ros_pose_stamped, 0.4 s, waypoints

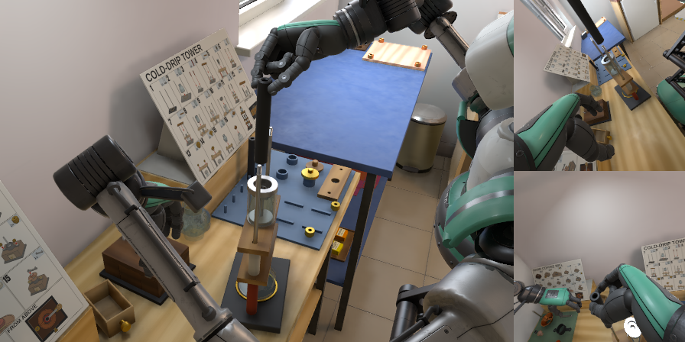R 417 108 1298, 22 75 -62, 96 -27 2, 8, tips 17 30 124, 17 60 126, 6 45 63, -10 43 56, -22 42 50. L 490 298 1100, 0 0 -100, -21 98 0, 66, tips 15 -6 124, 24 -86 125, 6 -87 126, -10 -40 66, -21 -39 60. Base. Camera 186 704 1565, 31 -78 -55, -92 -40 4
right_pose: {position: {x: 0.4166, y: 0.1084, z: 1.2980}, orientation: {x: -0.713, y: -0.548, z: -0.354, w: 0.257}}
right_gripper: {position: 0.0075}
right_thumb: {thumb_x: 0.0166, thumb_y: 0.0301, thumb_z: 0.1241}
right_index: {index_x: 0.0166, index_y: 0.0601, index_z: 0.1261}
right_middle: {middle_x: 0.0064, middle_y: 0.0452, middle_z: 0.0627}
right_ring: {ring_x: -0.0099, ring_y: 0.0426, ring_z: 0.0558}
right_little: {little_x: -0.0219, little_y: 0.0421, little_z: 0.0505}
left_pose: {position: {x: 0.4900, y: 0.2979, z: 1.1000}, orientation: {x: 0.106, y: -0.994, z: -0.001, w: 0.001}}
left_gripper: {position: 0.0655}
left_thumb: {thumb_x: 0.0153, thumb_y: -0.0061, thumb_z: 0.1244}
left_index: {index_x: 0.0240, index_y: -0.0865, index_z: 0.1254}
left_middle: {middle_x: 0.0063, middle_y: -0.0869, middle_z: 0.1257}
left_ring: {ring_x: -0.0099, ring_y: -0.0401, ring_z: 0.0659}
left_little: {little_x: -0.0215, little_y: -0.0387, little_z: 0.0597}
base: {forward: 0.0000, left: 0.0000, turn_left: 0.000}

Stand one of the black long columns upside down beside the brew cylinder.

right_pose: {position: {x: 0.4183, y: 0.1084, z: 1.2901}, orientation: {x: -0.707, y: -0.554, z: -0.365, w: 0.244}}
right_gripper: {position: 0.0000}
right_thumb: {thumb_x: 0.0177, thumb_y: 0.0432, thumb_z: 0.1202}
right_index: {index_x: 0.0179, index_y: 0.0457, index_z: 0.1210}
right_middle: {middle_x: 0.0063, middle_y: 0.0452, middle_z: 0.0626}
right_ring: {ring_x: -0.0100, ring_y: 0.0428, ring_z: 0.0558}
right_little: {little_x: -0.0215, little_y: 0.0421, little_z: 0.0503}
left_pose: {position: {x: 0.4899, y: 0.2978, z: 1.0998}, orientation: {x: 0.106, y: -0.994, z: -0.001, w: 0.001}}
left_thumb: {thumb_x: 0.0155, thumb_y: -0.0060, thumb_z: 0.1244}
left_index: {index_x: 0.0240, index_y: -0.0866, index_z: 0.1255}
left_middle: {middle_x: 0.0063, middle_y: -0.0870, middle_z: 0.1257}
left_ring: {ring_x: -0.0099, ring_y: -0.0402, ring_z: 0.0658}
left_little: {little_x: -0.0212, little_y: -0.0387, little_z: 0.0599}
